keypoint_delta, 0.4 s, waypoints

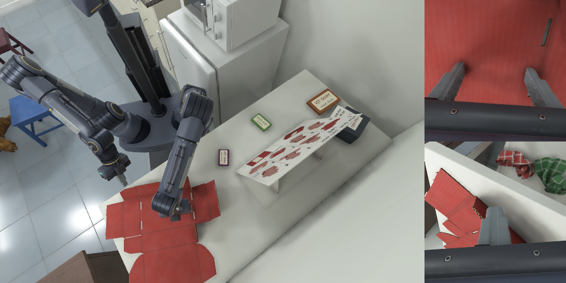R -427 864 209, 8 87 -49, 50 39 77, 0. L -189 905 97, 0 100 -1, 99 0 17, 80. Base. Camera 920, -6 91 41, 100 6 0

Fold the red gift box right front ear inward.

R507530448496494492510494492 L499516499506500503497500501 B500500500
